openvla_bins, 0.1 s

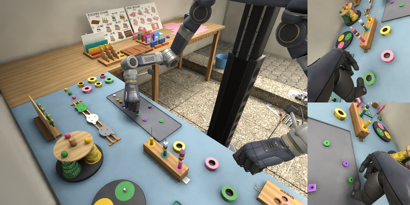R -88 41 920, 0 80 60, 15 59 -79, 12, tips 17 28 106, 18 66 108, 7 43 74, -10 40 66, -21 39 59. L 294 199 562, -3 78 62, 99 9 -7, 9, tips 17 -30 107, 18 -64 108, 6 -44 74, -10 -40 66, -21 -39 59. Base. Camera 1444, 0 -79 -62

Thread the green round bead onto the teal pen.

128 135 133 128 128 128 31 128 128 128 128 128 128 128 128 128 128 128 128 128 128 128 128 128 128 128 128 128 24 128 128 128 128 128 128 128 128 128 128 128 128 128 128 128 128 128 128
